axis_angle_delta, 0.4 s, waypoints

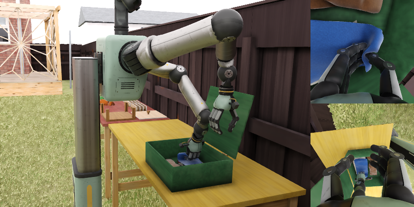R 426 -286 315, 0 0 -100, -100 2 0, 40, tips 0 -29 144, 23 29 147, 0 28 146, -23 28 146. L 469 112 44, 0 51 -86, 0 86 51, 2, tips 0 16 145, 23 2 145, 0 -4 148, -23 2 145. Base. Camera -236 -1306 634, 32 93 -18, 94 -33 1

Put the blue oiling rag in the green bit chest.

right position: 0.0 0.0 0.0; rotation: -0.12 0.29 -0.95 0.1; gripper: 4.0; thumb: 0.0 0.0 0.0; index: 0.0 0.0 0.0; middle: 0.0 0.0 0.0; ring: 0.0 0.1 0.0
left position: 0.0 0.1 -0.2; rotation: -0.95 -0.01 0.33 0.7; gripper: 0.0; thumb: 0.0 -0.7 -0.3; index: 0.0 0.2 -0.1; middle: 0.0 0.9 -0.3; ring: 0.0 0.2 -0.1
base: 0.0 0.0 0.0
